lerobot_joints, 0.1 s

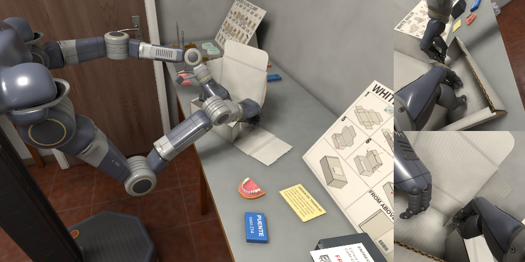R joints 8 34 1 83 19 -59 -16, 668 -219 49, 39 12 -91, 91 11 41, 0, tips 14 49 116, 24 48 125, 4 47 124, -12 51 122, -28 53 109. L joints 1 83 -93 40 116 -52 -55, 625 -85 19, 11 -3 -99, -16 99 -5, 24, tips 14 -28 124, 20 -66 125, 4 -66 125, -12 -67 122, -28 -69 109. Torso joints 533. Base. Camera 123 -757 598, 40 67 -62, 84 -54 -3
{"right_j1.pos": 7.6, "right_j2.pos": 34.2, "right_j3.pos": 1.3, "right_j4.pos": 83.4, "right_j5.pos": 19.1, "right_j6.pos": -59.4, "right_j7.pos": -16.1, "right_grip.pos": 0, "right_thumb_x.pos": 14.2, "right_thumb_y.pos": 48.5, "right_thumb_z.pos": 115.9, "right_index_x.pos": 23.9, "right_index_y.pos": 48.2, "right_index_z.pos": 125.0, "right_middle_x.pos": 3.8, "right_middle_y.pos": 47.0, "right_middle_z.pos": 123.7, "right_ring_x.pos": -12.3, "right_ring_y.pos": 51.0, "right_ring_z.pos": 121.8, "right_little_x.pos": -27.9, "right_little_y.pos": 53.1, "right_little_z.pos": 109.5, "left_j1.pos": 1.4, "left_j2.pos": 83.1, "left_j3.pos": -93.1, "left_j4.pos": 39.6, "left_j5.pos": 116.0, "left_j6.pos": -51.6, "left_j7.pos": -55.5, "left_grip.pos": 25, "left_thumb_x.pos": 14.3, "left_thumb_y.pos": -27.5, "left_thumb_z.pos": 124.2, "left_index_x.pos": 20.4, "left_index_y.pos": -66.2, "left_index_z.pos": 124.9, "left_middle_x.pos": 3.8, "left_middle_y.pos": -66.4, "left_middle_z.pos": 124.9, "left_ring_x.pos": -12.4, "left_ring_y.pos": -66.5, "left_ring_z.pos": 122.0, "left_little_x.pos": -27.6, "left_little_y.pos": -68.7, "left_little_z.pos": 109.3, "t1.pos": 533.3, "forward.pos": 0.0, "left.pos": 0.0, "turn_left.pos": 0.0}

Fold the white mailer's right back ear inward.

{"right_j1.pos": 5.4, "right_j2.pos": 34.5, "right_j3.pos": 0.7, "right_j4.pos": 81.8, "right_j5.pos": 17.3, "right_j6.pos": -56.2, "right_j7.pos": -14.0, "right_grip.pos": 0, "right_thumb_x.pos": 14.2, "right_thumb_y.pos": 54.5, "right_thumb_z.pos": 114.9, "right_index_x.pos": 22.8, "right_index_y.pos": 43.5, "right_index_z.pos": 123.0, "right_middle_x.pos": 3.8, "right_middle_y.pos": 46.0, "right_middle_z.pos": 122.7, "right_ring_x.pos": -12.4, "right_ring_y.pos": 51.9, "right_ring_z.pos": 121.8, "right_little_x.pos": -27.5, "right_little_y.pos": 53.5, "right_little_z.pos": 109.5, "left_j1.pos": 1.5, "left_j2.pos": 81.7, "left_j3.pos": -93.0, "left_j4.pos": 39.4, "left_j5.pos": 116.2, "left_j6.pos": -51.2, "left_j7.pos": -56.4, "left_grip.pos": 32, "left_thumb_x.pos": 21.7, "left_thumb_y.pos": -21.5, "left_thumb_z.pos": 125.6, "left_index_x.pos": 20.4, "left_index_y.pos": -66.2, "left_index_z.pos": 124.8, "left_middle_x.pos": 3.8, "left_middle_y.pos": -66.4, "left_middle_z.pos": 124.9, "left_ring_x.pos": -12.4, "left_ring_y.pos": -66.5, "left_ring_z.pos": 122.0, "left_little_x.pos": -27.8, "left_little_y.pos": -68.1, "left_little_z.pos": 109.4, "t1.pos": 532.6, "forward.pos": 0.0, "left.pos": -0.1, "turn_left.pos": 0.0}
